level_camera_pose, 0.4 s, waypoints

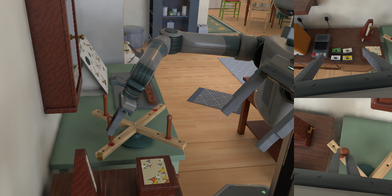R -133 609 913, -47 88 -5, -12 0 99, 17. L 216 336 527, -66 73 -17, -28 -2 96, 128. Base. Camera 743, 1 46 89, 100 -1 0
R467652478453588495488500599017 L554584382434573483472498596128 B500500500

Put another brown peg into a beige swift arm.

R466657477457590501488493599000 L554584382434573483473498596128
